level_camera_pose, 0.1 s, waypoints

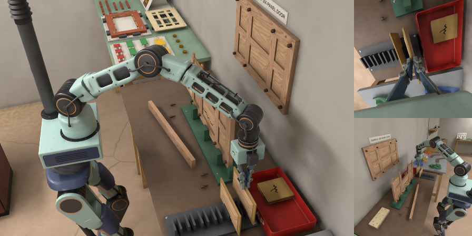R 190 998 894, 0 100 -3, 96 0 27, 5. Base. Camera 1953, -3 62 79, 100 5 0
R547749473500600497596500527005 B500500500

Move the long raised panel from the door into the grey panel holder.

R547754473500600498596501527000 B500501500
